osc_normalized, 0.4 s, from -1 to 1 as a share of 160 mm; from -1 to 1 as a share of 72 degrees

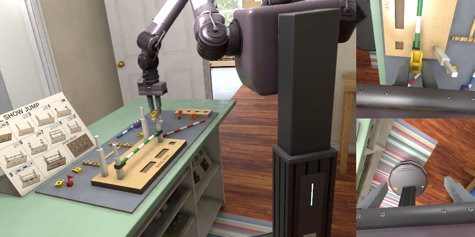R 420 -136 1099, 0 0 -100, 0 -100 0, 110. L 269 432 996, 0 0 -100, 55 83 0, 21. Base. Camera -910 471 1379, 93 -10 -34, -15 -98 -11

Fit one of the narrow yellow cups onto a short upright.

[0.000, 0.000, 0.000, 0.000, 0.000, 0.000, -1.00, 0.000, -0.001, -0.027, 0.000, 0.000, 0.000, 0.79, 0.000, 0.000, 0.000]
